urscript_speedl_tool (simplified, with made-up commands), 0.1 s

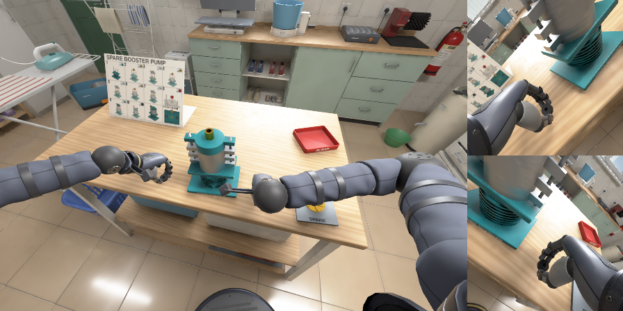R 76 543 306, 0 100 0, 13 0 99, 19, tips 14 29 124, 24 62 125, 6 64 125, -10 42 56, -22 42 51. L -254 544 389, 0 100 0, -46 0 -89, 19, tips 14 -30 124, 24 -63 125, 6 -65 125, -10 -43 56, -22 -42 51. Base. Head -6 48. Camera 586, 0 74 67, 100 0 0

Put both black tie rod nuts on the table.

right: speedl(in_tool([0.002, -0.001, 0.039, 0.00, 0.00, 0.00]), a=5)
right: rq_move(245)
right: set_thumb([0.000, 0.000, 0.000])
right: set_index([0.000, 0.000, 0.000])
right: set_middle([0.000, 0.000, 0.000])
right: set_ring([0.000, 0.000, 0.000])
right: set_little([0.000, 0.000, 0.000])
left: speedl(in_tool([0.000, 0.000, 0.036, 0.00, 0.00, 0.00]), a=5)
left: rq_move(246)
left: set_thumb([0.000, 0.000, 0.000])
left: set_index([0.000, 0.000, 0.000])
left: set_middle([0.000, 0.000, 0.000])
left: set_ring([0.000, 0.000, 0.000])
left: set_little([0.000, 0.000, 0.000])
set_base([0.000, 0.000, 0.00])
set_head([0.00, 0.00])
